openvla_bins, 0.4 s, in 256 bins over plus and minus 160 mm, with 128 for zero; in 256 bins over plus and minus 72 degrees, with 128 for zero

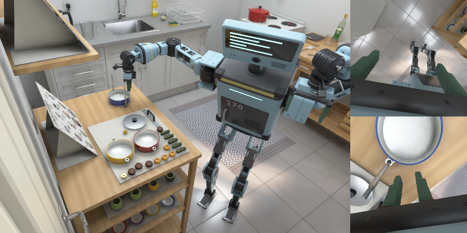R -293 -184 1595, -6 79 61, 0 -61 79, 26. L 481 -12 930, -6 79 61, -85 -37 39, 110. Base. Camera 970, 6 -79 -62

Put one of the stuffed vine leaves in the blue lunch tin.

173 162 81 129 119 121 61 128 128 128 128 128 128 255 128 128 128
